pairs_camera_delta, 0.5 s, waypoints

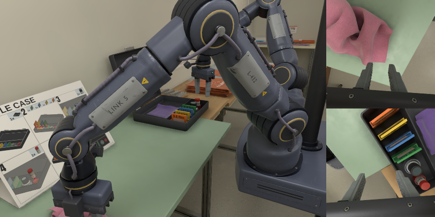R 188 -76 1152, 4 93 37, -55 -29 78, 60. L -159 263 524, 4 93 36, 97 5 -24, 30. Base. Camera 514, -4 -93 -37

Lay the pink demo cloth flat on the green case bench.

R: position x=+0 y=+0 z=+0 | L: position x=+5 y=+60 z=+18 rotation rx=+0.4 ry=+3.3 rz=+1.7 | base forward=+0 left=+0 turn_left=+0.0
